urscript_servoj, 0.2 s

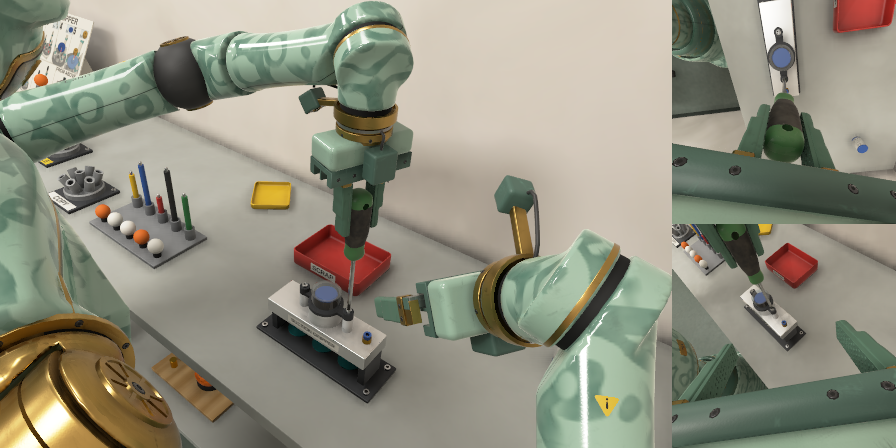R joints 38 66 0 124 -101 99 -52, 417 -259 271, 29 69 -66, 92 -39 0, 110. L joints 111 -10 -75 68 -133 134 111, 443 -110 275, 1 0 -100, 99 -17 1, 32. Torso joints 300. Base. Camera 80 -455 614, 57 60 -57, 75 -66 5
servoj([0.6677, 1.1538, 0.0066, 2.1646, -1.7711, 1.7342, -0.8991]) # right
rq_move(1) # right
servoj([1.9426, -0.1799, -1.3166, 1.1834, -2.3277, 2.3440, 1.9377]) # left
rq_move(182) # left
set_torso([0.300])
set_base([0.000, 0.000, 0.0000])

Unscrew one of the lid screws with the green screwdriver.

servoj([0.6693, 1.1540, 0.0056, 2.1639, -1.7710, 1.7345, -0.8993]) # right
rq_move(0) # right
servoj([1.9463, -0.1814, -1.3226, 1.1768, -2.3201, 2.3402, 2.1926]) # left
rq_move(254) # left
